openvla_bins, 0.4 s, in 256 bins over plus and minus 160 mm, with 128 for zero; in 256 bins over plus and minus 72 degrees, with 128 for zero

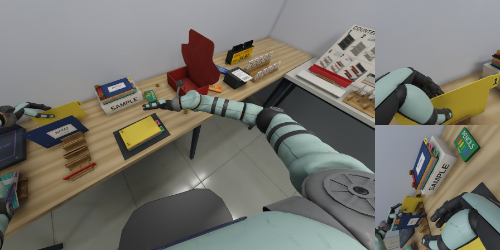R -173 -78 526, -86 22 -46, -48 -5 88, 24, tips 13 21 104, 18 57 105, 4 57 106. L -600 -52 549, 44 16 88, 58 70 -42, 19, tips 13 -23 104, 18 -55 106, 3 -55 105. Base. Camera 544, 4 -56 -82

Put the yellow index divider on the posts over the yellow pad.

128 128 128 128 128 128 74 128 128 128 128 128 128 128 128 128 128 128 128 128 128 128 21 128 123 128 128 135 128 128 133 128 128 128 128
